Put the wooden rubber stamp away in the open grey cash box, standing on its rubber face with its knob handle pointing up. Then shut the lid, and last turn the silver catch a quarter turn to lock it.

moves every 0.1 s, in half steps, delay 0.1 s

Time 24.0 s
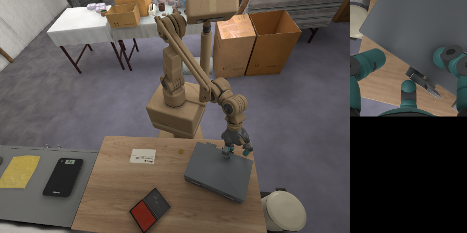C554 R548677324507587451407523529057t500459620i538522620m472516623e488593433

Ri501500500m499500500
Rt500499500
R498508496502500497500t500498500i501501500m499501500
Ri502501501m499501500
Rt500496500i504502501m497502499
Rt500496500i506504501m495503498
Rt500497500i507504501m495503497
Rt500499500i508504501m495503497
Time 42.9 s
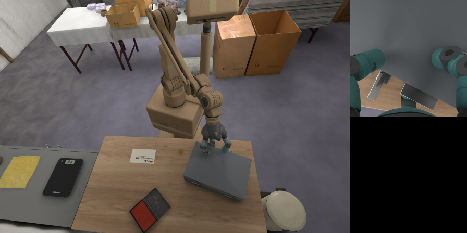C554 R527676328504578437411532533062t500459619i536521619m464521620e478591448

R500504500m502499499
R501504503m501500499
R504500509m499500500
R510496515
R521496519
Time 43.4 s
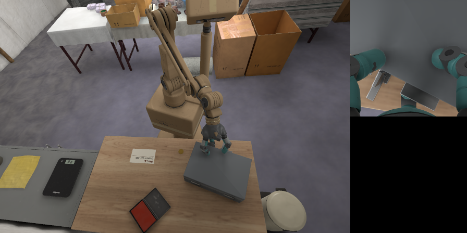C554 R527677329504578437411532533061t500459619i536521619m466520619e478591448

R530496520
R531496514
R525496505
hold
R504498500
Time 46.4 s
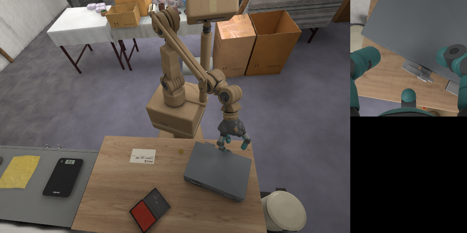C554 R544669329504579439411531534074t500452619i541524619m458524619e481592443

R481458512504500500500
R487474506
R494488503
hold
hold
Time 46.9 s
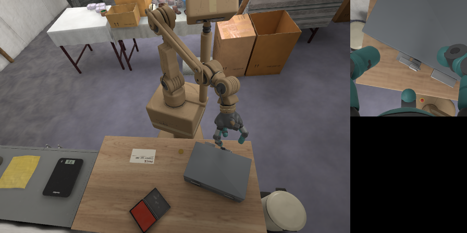C554 R540661332504581441411530535075t500452619i541524619m458524619e477592449

hold
hold
R500498500
hold
hold
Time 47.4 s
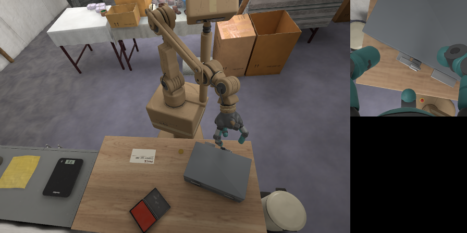C554 R540661332504581441411530535075t500452619i541524619m459524619e477592449

hold
hold
hold
hold
hold
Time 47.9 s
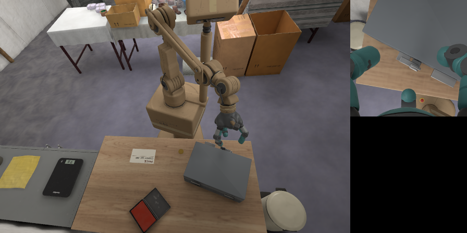C554 R540661332504581441411530535075t500452619i541524619m459524619e477592449

done
